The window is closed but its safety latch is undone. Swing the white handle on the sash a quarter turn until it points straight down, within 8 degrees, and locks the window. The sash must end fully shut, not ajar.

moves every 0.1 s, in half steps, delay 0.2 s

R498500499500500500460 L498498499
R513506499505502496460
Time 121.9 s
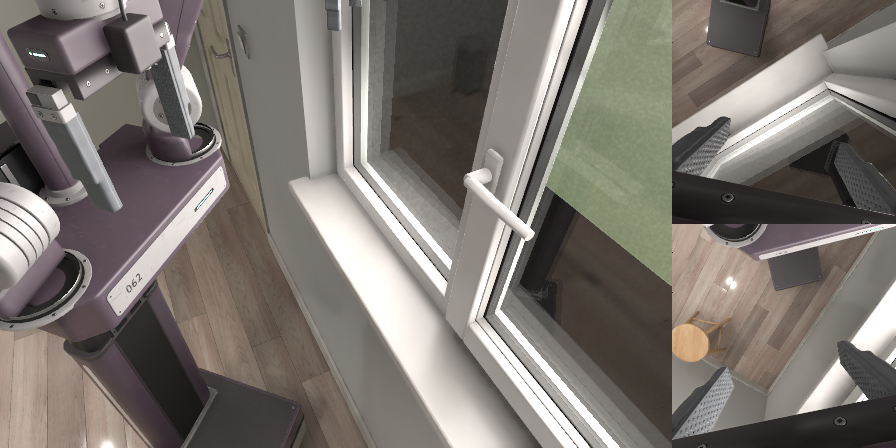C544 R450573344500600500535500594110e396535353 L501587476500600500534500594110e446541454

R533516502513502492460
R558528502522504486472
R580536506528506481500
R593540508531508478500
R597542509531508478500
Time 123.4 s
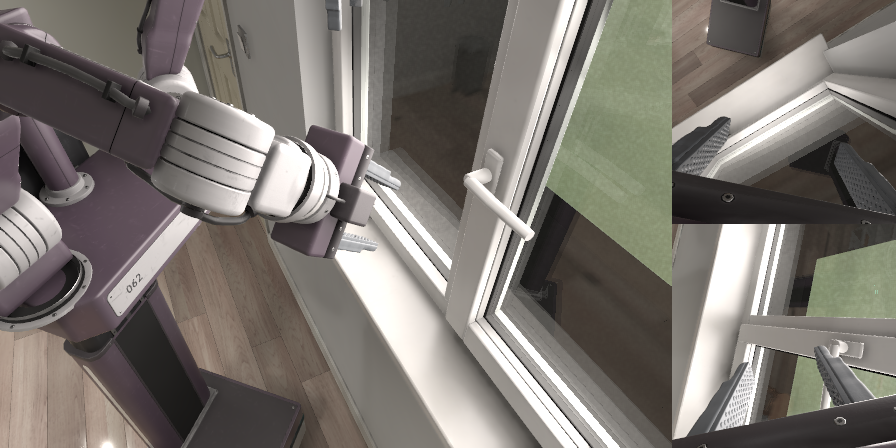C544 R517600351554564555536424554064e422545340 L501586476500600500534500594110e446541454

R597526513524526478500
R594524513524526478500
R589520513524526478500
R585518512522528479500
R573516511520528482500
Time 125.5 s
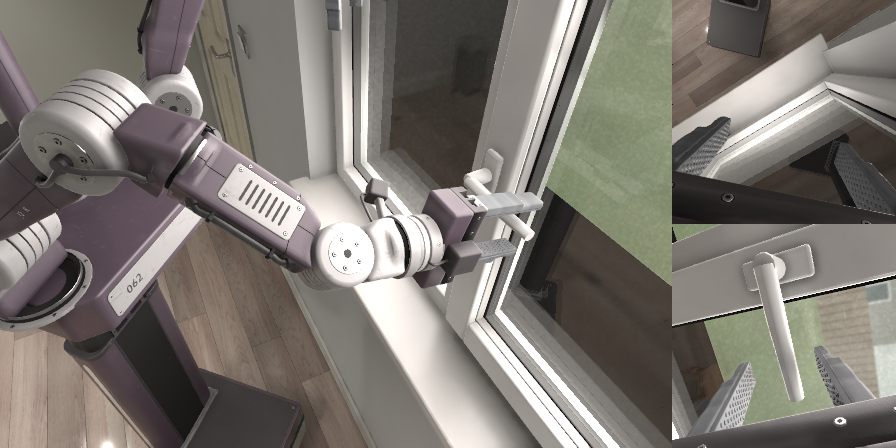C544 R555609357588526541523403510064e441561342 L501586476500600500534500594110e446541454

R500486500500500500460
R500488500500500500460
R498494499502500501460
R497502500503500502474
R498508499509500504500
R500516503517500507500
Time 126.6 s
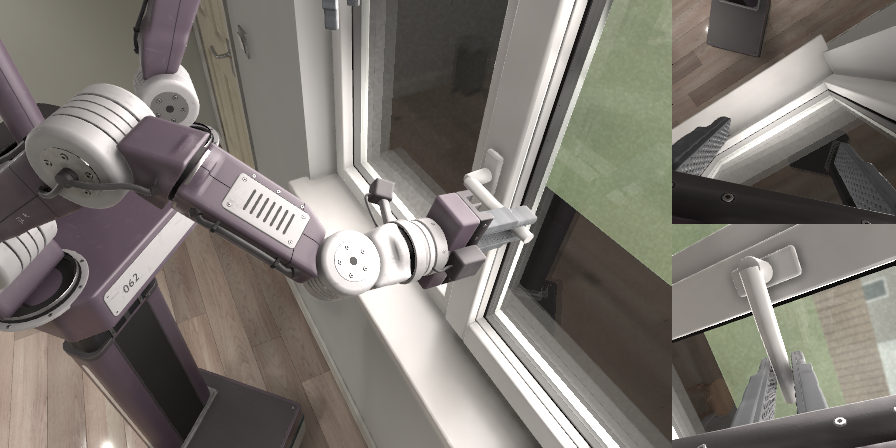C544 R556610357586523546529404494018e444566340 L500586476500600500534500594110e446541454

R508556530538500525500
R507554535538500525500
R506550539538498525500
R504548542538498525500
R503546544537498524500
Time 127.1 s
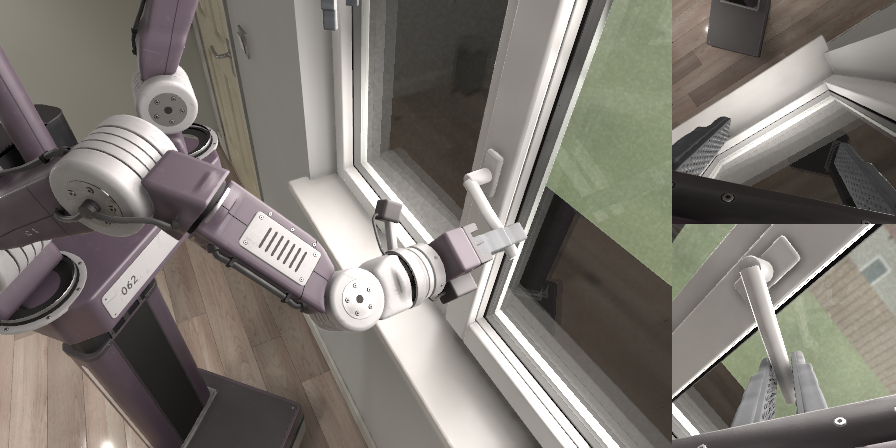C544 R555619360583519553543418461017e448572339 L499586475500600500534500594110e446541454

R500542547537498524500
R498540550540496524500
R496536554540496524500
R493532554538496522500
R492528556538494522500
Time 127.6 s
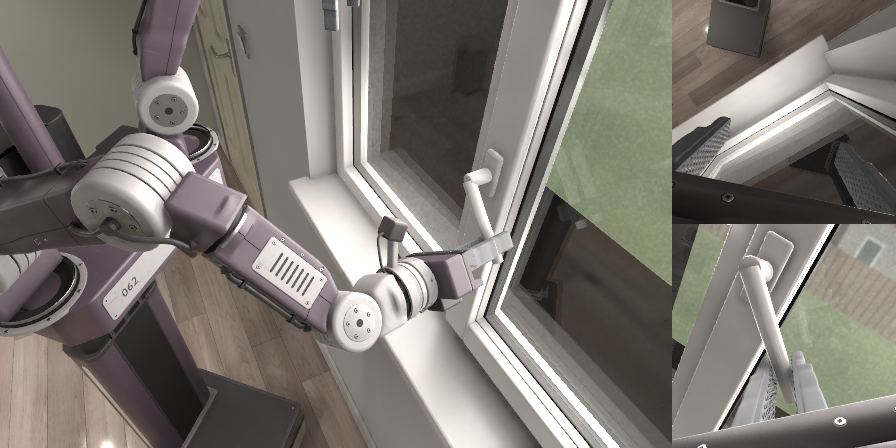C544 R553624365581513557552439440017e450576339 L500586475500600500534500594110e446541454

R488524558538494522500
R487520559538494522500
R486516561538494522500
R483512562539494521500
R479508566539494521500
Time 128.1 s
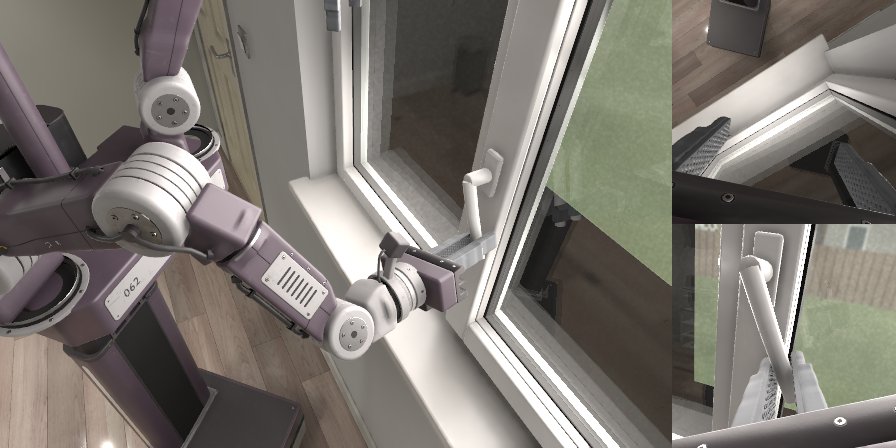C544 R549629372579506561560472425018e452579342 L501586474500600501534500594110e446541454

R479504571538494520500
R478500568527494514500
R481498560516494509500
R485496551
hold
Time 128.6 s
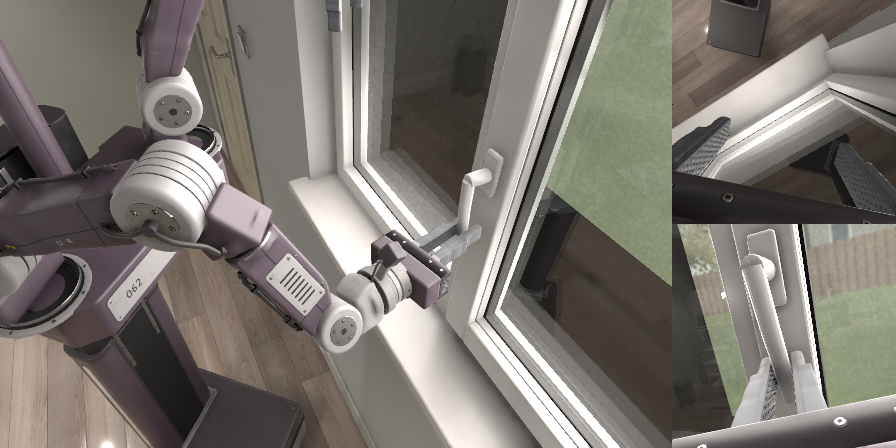C544 R546630379579499561561498421017e453579345 L501586474500600501534500594110e445540454

hold
hold
R493496527499492502534
R497496515
R502496497
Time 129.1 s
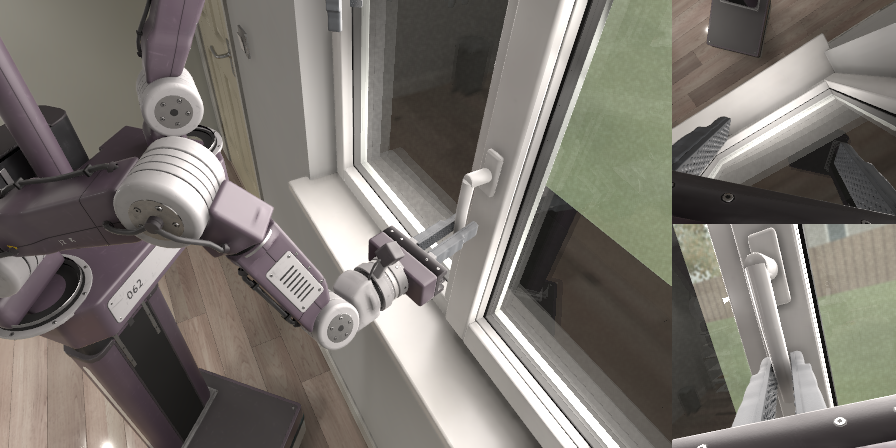C544 R546630379579499561561501421016e453579346 L501586474500600501534500594110e445540454

R501500481
R487502463
R466502451
R442500441
R425496443
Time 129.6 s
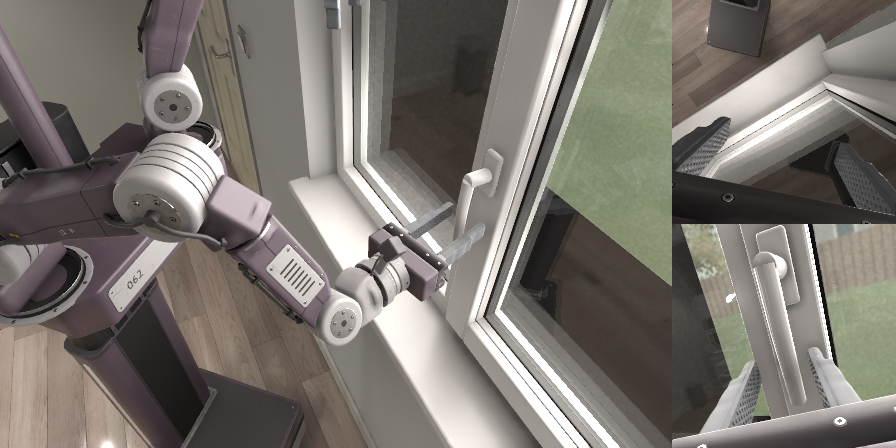C544 R544630378577500563563501423050e452579341 L501587476500600500534500594110e446541454

R429496459 L490498510
R447496471
R473498483 L498500503
hold
R500500497
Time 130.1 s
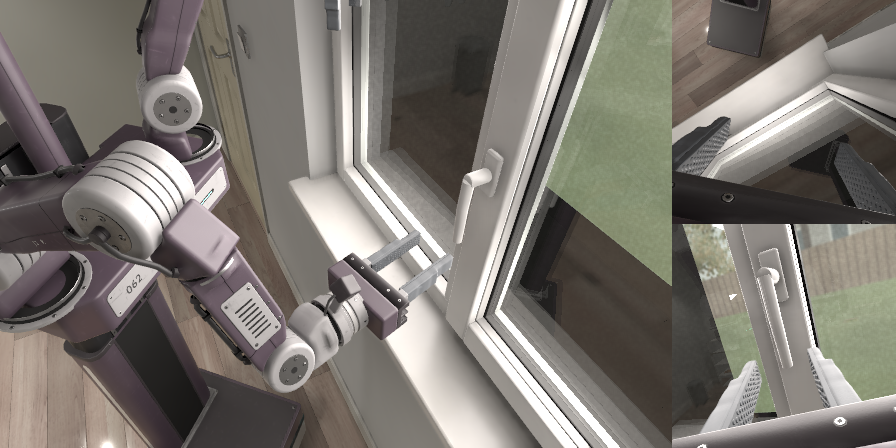C544 R529630366578500563563501422050e447574333 L500586476500600500534500594110e446541454

hold
L496498499
hold
hold
hold
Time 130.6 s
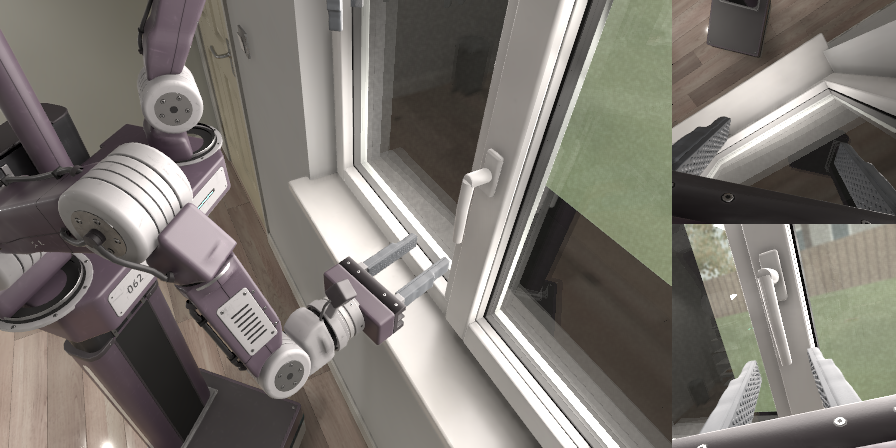C544 R529630365577500563563501423050e447574333 L501587476500600500534500594110e446541454

hold
hold
hold
hold
R496498499501500498500
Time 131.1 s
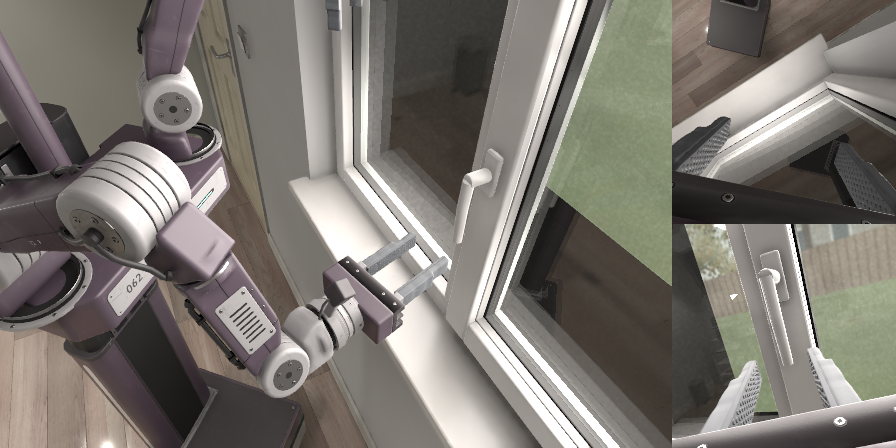C544 R529630365577500564563501423050e447574333 L501587476500600500534500594110e446541454

hold
hold
hold
hold
hold
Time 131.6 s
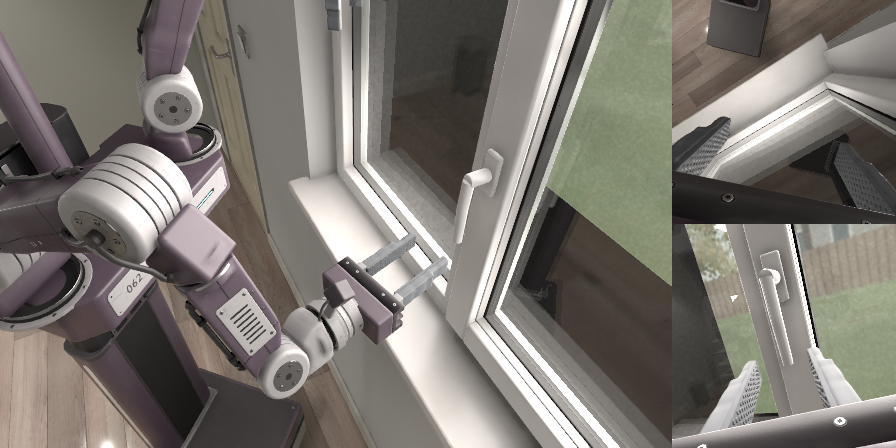C544 R529630365577499563564501423050e447575333 L501587476500600500534500594110e446541454

done
